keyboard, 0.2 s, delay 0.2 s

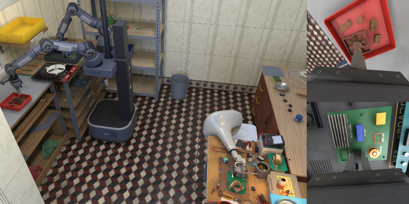R -877 1269 2362, 2 100 8, 98 0 -18, 17. L -1048 1230 1662, 0 100 0, -71 0 70, 0. Base. Camera 1316, 0 62 79, 100 -1 0

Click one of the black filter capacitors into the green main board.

R> f7 w1 x17
